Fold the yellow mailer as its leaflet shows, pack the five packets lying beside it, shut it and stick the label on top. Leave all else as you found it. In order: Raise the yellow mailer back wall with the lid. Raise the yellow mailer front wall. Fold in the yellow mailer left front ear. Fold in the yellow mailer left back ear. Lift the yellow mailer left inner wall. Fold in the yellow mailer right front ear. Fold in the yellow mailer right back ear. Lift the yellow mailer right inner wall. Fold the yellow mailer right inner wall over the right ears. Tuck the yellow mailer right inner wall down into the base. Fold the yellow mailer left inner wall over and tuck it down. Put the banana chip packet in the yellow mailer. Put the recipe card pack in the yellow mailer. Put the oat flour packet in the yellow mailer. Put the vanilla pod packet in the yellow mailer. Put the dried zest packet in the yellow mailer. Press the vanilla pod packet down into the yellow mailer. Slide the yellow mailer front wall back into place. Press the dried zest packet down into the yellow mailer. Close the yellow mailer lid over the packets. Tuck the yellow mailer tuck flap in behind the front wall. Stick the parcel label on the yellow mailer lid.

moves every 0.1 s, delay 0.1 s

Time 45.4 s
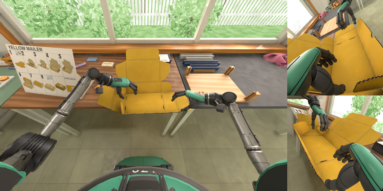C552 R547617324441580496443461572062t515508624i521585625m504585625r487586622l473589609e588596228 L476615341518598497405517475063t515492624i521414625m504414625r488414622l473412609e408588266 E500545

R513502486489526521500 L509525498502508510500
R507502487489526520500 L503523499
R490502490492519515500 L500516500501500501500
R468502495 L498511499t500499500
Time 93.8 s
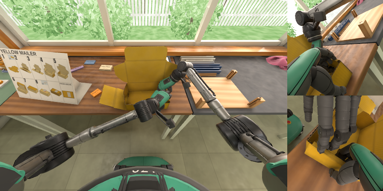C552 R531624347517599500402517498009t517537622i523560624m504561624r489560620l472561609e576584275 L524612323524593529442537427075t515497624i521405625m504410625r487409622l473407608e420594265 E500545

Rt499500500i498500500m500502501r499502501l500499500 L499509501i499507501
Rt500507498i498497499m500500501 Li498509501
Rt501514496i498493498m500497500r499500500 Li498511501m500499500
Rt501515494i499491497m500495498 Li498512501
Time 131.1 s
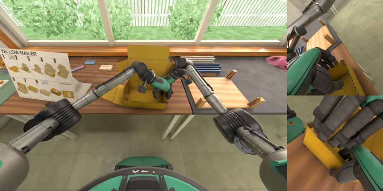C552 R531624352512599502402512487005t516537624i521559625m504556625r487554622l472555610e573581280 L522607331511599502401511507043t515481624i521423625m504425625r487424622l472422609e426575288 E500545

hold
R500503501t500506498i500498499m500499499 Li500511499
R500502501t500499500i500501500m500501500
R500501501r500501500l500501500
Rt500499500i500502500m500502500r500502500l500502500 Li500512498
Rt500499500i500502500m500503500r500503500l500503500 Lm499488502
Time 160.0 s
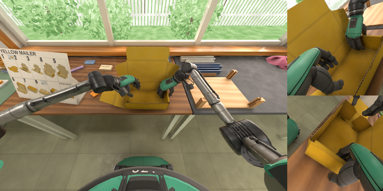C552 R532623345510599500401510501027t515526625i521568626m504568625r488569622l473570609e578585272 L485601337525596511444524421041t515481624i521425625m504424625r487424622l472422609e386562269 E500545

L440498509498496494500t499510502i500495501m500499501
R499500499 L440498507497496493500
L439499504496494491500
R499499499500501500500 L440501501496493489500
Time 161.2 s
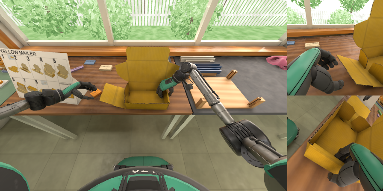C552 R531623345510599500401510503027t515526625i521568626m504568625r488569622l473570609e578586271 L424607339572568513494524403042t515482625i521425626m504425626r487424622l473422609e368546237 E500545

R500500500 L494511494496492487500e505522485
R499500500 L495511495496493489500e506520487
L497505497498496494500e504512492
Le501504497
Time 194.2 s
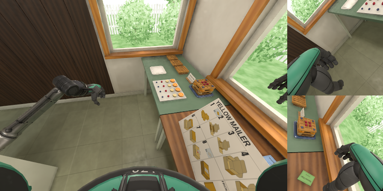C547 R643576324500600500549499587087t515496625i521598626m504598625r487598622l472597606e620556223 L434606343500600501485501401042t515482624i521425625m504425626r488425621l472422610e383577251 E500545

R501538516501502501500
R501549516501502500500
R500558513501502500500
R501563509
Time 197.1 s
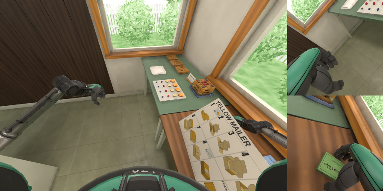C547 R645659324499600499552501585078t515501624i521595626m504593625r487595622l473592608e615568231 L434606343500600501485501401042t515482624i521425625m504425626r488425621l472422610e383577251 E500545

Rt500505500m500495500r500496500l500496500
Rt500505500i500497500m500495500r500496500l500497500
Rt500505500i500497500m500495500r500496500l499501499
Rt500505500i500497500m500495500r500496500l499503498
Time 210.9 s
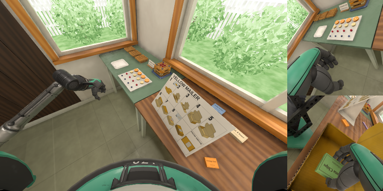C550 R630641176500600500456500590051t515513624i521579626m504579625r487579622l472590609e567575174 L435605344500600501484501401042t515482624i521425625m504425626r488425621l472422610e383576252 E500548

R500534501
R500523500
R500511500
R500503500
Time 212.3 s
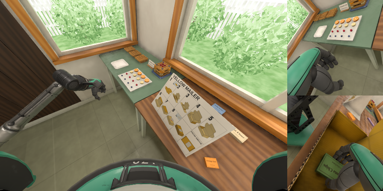C550 R630657176500600500456500590056t515510624i521582626m504582625r487581622l473590609e572579178 L435605344500600501484501401042t515482624i521425625m504425626r488425621l472422610e383576252 E500548

Rt500494500l500505498
Rl500502499
Rl500498501
Rl500497501
Rl500497502
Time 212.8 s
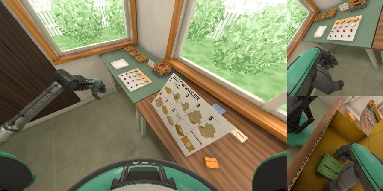C550 R630657176500600500456500590072t515503624i521590626m504590625r487591622l472597606e572579178 L435605344500600501484501401042t515482624i521425625m504425626r488425621l472422610e383576252 E500548

Rl500497501e500504504
Rl500498501e500508507
R500496500
R500474501
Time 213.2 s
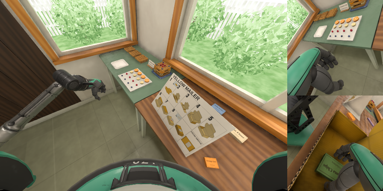C550 R631657176500600500456500590072t515503624i521590626m504590625r487591622l473592608e572580180 L435605344500600501484501401042t515482624i521425625m504425626r488425621l472422610e383576252 E500548

R500450501
R495441506
R489443513502500500500
R482450524503500500500
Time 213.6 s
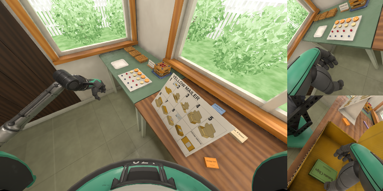C550 R630640177501600500456501590072t515503624i521590626m504590625r487591622l472593608e565578175 L435605344500600501484501401042t515482624i521425625m504425626r488425621l472422610e383576252 E500548

R477456534503499500500e472507501
R478460542e478513507
R481463546501499502500e487511507
R484466550500499503500e496507505
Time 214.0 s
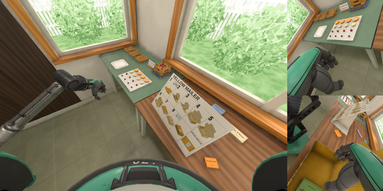C550 R621620191502600502455499589072t515503624i521590626m504590625r487591622l472593608e554580175 L435605344500600501484501401042t515482624i521425625m504425626r488425621l472422610e383576252 E500548

R488468553498499504500e504501502
R492471556497500504500e513489492
R495475558496501505500e523486492
R498479560494502506500e535494501
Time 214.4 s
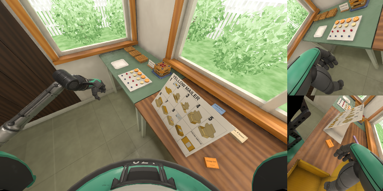C550 R616607210498600500454500589072t515503624i521590626m504590625r487591622l472593608e555579175 L435605344500600501484501401042t515482624i521425625m504425626r488425621l472422610e383576252 E500548

R502481563493502505500
R505485564493503505500
R506488564492504505500
R509491565491506505500
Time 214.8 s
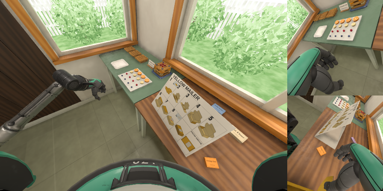C550 R616598235491599489456506590072t515503624i521590626m504590625r487591622l472593608e574577178 L435605344500600501484501401042t515482624i521425625m504425626r488425621l472422610e383576252 E500548

R511494565491507504500
R513498565491508504500
R515502564490510503500
R516506563490513502500
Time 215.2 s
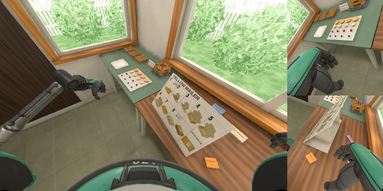C550 R620595265480595475464517592072t515503624i521590626m504590625r487591622l472593608e597574192 L435605344500600501484501401042t515482624i521425625m504425626r488425621l472422610e383576252 E500548

R517509562491515500500e535478543
R518514560493517499500e529476541
R519518558494520497500e521482540
R519523555496524495500
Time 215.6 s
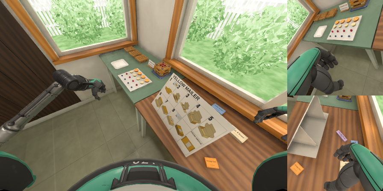C550 R627599291471589466483530594072t515503624i521590626m504590625r487591622l472593608e614564211 L435605344500600501484501401042t515482624i521425625m504425626r488425621l472422610e383576252 E500548

R518528553497527492500
R517532550500529489500
R516534548502530487500
R513533542504528487500
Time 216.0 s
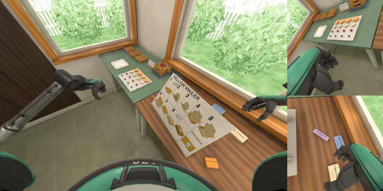C550 R635610314468590472522536590072t515503624i521591626m504591625r487591622l472593608e620557226 L435605344500600501484501401042t515482624i521425625m504425626r488425621l472422610e383576252 E500548

R511530536505525487500
R510532534506523486500e492522521
R509535540507524484500e481545528
R506539546507523483500e472549539
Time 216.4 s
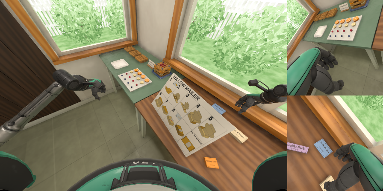C550 R641624331477596487560525576072t515503624i521591626m504591625r487591622l472593608e620557237 L435605344500600501484501401042t515482624i521425625m504425626r488425621l472422610e383576252 E500548

R506537550507521482500
R503531543505516484500
R500516524503508490500
R500504507
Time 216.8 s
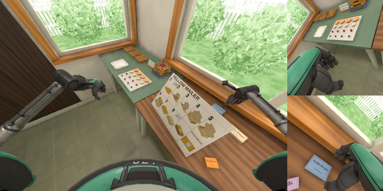C550 R644639349494600498582506557072t515503624i521591626m504591625r487591622l472593608e606574256 L434605344500600501484501401042t515482624i521425625m504425626r488425621l472422610e383576252 E500548

hold
hold
hold
R497517502500501500500
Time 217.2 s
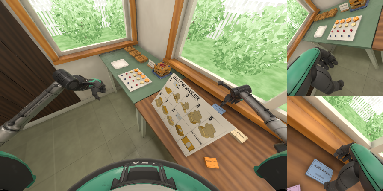C549 R644641353500600500584500554072t515503624i521591626m504591625r487591622l472593608e605575258 L435605344500600501484501401042t515482624i521425625m504425626r488425621l472422610e383576252 E500548

R495533504500502500500
R496533503500502500500
R498526501
R499523500
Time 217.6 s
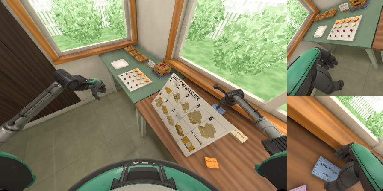C550 R643651354500600500586500552072t515503624i521591626m504591625r487591622l472593608e600578262 L435605344500600501484501401042t515482624i521425625m504425626r488425621l472422610e383576251 E500548

R500521499
R500513500
hold
hold
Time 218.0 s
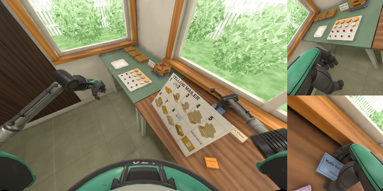C550 R643659354500600500586500551072t515503624i521590626m504590625r487591622l472593608e596580266 L435605344500600501484501401042t515482624i521425625m504425626r488425621l472422610e383576252 E500548

hold
R500502499t500503500i500499499m500497500r500497500l500497501
R500501499t500505500i500497499m500495500r500495500l500495501
Ri500496500l500496501
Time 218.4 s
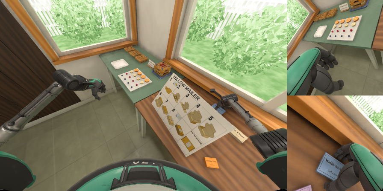C550 R643659354501600500586499551071t515503624i521590625m504590625r487590622l472591609e596580266 L435605344500600501484501401042t515482624i521425625m504425626r488425621l472422610e383576252 E500548

Rt500505500i500494500m500495500r500495500l500494500
Rt500505500i500494500m500495500r500495500l500495500
Rt500505500m500495500r500495500l500495500
Rt500505500i500495500m500495500r500495500l500495500
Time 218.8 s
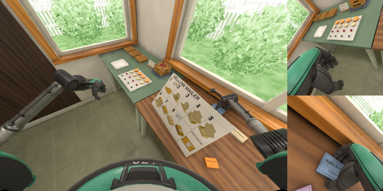C550 R643659354500600500586500551062t515507624i521584625m504585625r487584622l473584609e596580266 L435605344500600501484501401042t515482624i521425625m504425626r488425621l472422610e383576252 E500548

Rt500505500i500494500m500495500r500495500l500495500
Rt500505500m500495500r500495500l500495500
Rt501500500i500495500m500499500r501500500l500495500
Rt500504500i500499500r501500500l500499500
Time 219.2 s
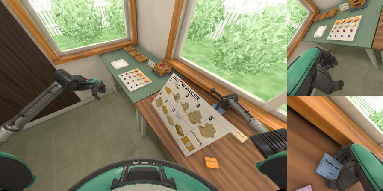C550 R643659354500600500586500551055t515509624i521580625m504580625r487579622l473577609e596580266 L435605344500600501484501401042t515482624i521425625m504425626r488425621l472422610e383576252 E500548

Rt500509500i500497500m500499500r500499500
R500501499t500514499i500495500m500498500
hold
Rt500513499i500493500m500496500l500499500
Rm500495499r500498499
Ri500493499
hold
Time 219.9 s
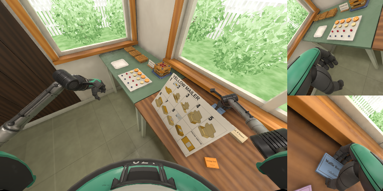C550 R643659354500600501586499551053t515511624i521580626m504580625r487579621l473576609e596580266 L435605344500600501484501401042t515482624i521425625m504425626r488425621l472422610e383576252 E500548

hold
R499490499
R498477498
R496465497
R493463495
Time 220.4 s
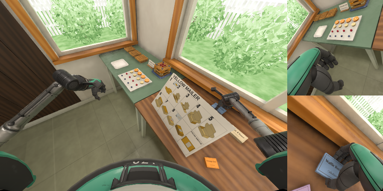C550 R642654354500600500586500551053t515511624i521580625m504580625r487579621l473576609e599579262 L435605344500600501484501401042t515482624i521425625m504425626r488425621l472422610e383576251 E500548

R494475496
hold
R500498500
hold
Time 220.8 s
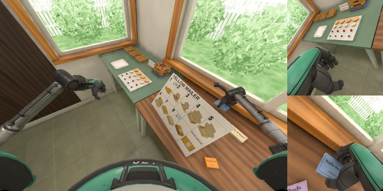C549 R640644353500600500586500551053t515511624i521580625m504580625r487579621l473576609e603578257 L435605344500600501484501401042t515482624i521425625m504425626r488425621l472422610e383576252 E500548

R501496498500499501500
R504479486502498508500e519486479
R506461473503495515500
R505456466504490518500
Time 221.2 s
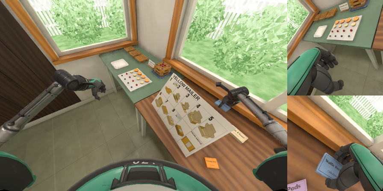C550 R641641350495600501585503553053t515511624i521580625m504580625r487579621l473576609e607575253 L435605344500600501484501401042t515482624i521425625m504425626r488425621l472422610e383576251 E500548

R501462464504487518500t499513499r501499501
R497467465504484517500e518472459
R493473466504482516500e505492462
R492477465504481515500e497506466
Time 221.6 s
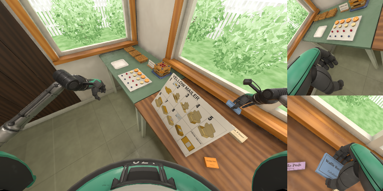C549 R640625335471595504571519567053t514511624i521580625m504580625r488579622l473576609e618562234 L434605344500600501484501401042t515482624i521425625m504425626r488425621l472422610e383576252 E500548

R489477459505479514500
R485476453507476514500
R482476449508475512500r500498499
R480476449509475509500
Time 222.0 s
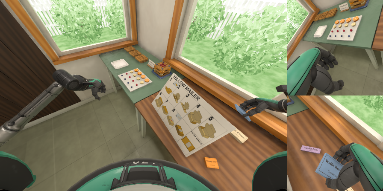C550 R634614318452588500543524587053t514511624i521580625m504580625r488579622l473576609e615567218 L435605344500600501484501401042t515482624i521425625m504425626r488425621l472422610e383576252 E500548

R478476449509477507500
R477477450508478505500
R476478449508480503500
R476479448508481501500e479505469
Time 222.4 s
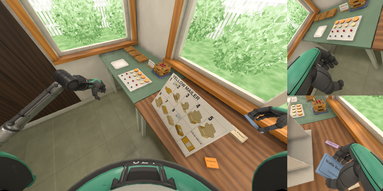C550 R625604296446584494509513599053t514511624i521580625m504580625r488578621l473576609e606573205 L435605344500600501484501401042t515482624i521425625m504425626r488425621l472422610e383576252 E500548

R477480447508482499500
R478482446508483498500
R480485444508485496500
R481489443508486494500e466496465
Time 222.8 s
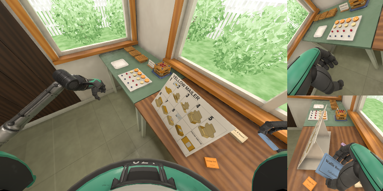C550 R614595273450586491483500599053t514511624i521580625m504580625r488578621l473576609e595576191 L435605344500600501484501401042t515482624i521425625m504425626r488425621l472422610e383576252 E500548

R484495441507488493500e463493465
R487500440506489492500e458495470
R491508440506491491500
R496514441505493490500
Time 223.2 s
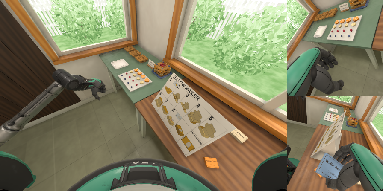C550 R608593248462592494466492594053t514511624i521580625m504580625r488578621l473576609e578575178 L435605344500600501484501401042t515482624i521425625m504425626r488425621l472422610e383576252 E500548

R500522443504494489500
R503528446503496489500
R507533450502498490500t501513499e469496492
R510537454501499491500e478482486
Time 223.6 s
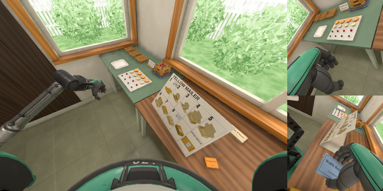C549 R608603225479598499457492590053t514511624i521580625m504580625r488578621l473576609e559574172 L435605344500600501484501401042t515482624i521425625m504425626r488425621l472422610e383576252 E500548

R513540458501499491500e488469481
R515542460500500491500e496470484
R516543462500501491500e501483492
R516542465500501492500e503495498
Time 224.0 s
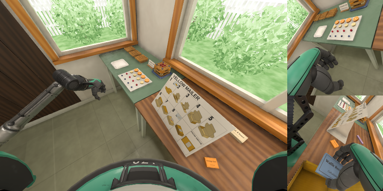C550 R614620206492600500456496590053t514511624i521580625m504580625r488578621l473576609e553564165 L435605344500600501484501401042t515482624i521425625m504425626r488425621l472422610e383576252 E500548

R510529478499501495500e503499500
R504511492
hold
R499499501500500499500
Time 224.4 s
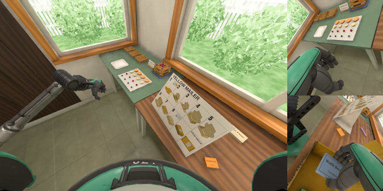C549 R618633196499600500457500590053t514511624i521580625m504580625r488578621l473576609e554563165 L434605344500600501484501401042t515482624i521425625m504425626r488425621l472422610e383576252 E500548

hold
R500500500
R501512499
R501528499e502521510
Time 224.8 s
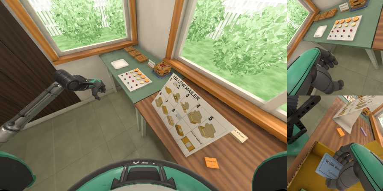C550 R618633196500600500457500590053t514511624i521580625m504580625r488578621l473576609e554563165 L435605344500600501484501401042t515482624i521425625m504425626r488425621l472422610e383576252 E500548

R501537500e502529515
R501538500e502529517
R500533500e504522515
R500528500e505514511
